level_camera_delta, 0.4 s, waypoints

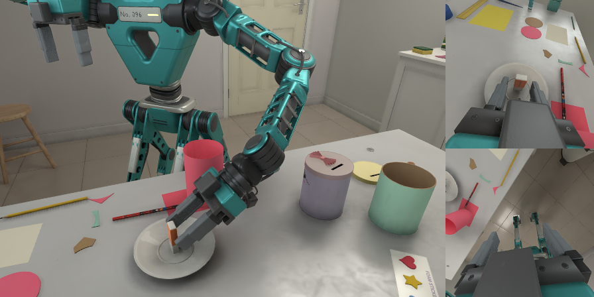R -349 140 673, 0 100 0, -92 0 39, 94. L -83 391 392, -75 56 -35, -43 0 90, 48. Camera 439, 0 49 87, 100 1 0

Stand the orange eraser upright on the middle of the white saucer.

R500500500 L525471512500500501522
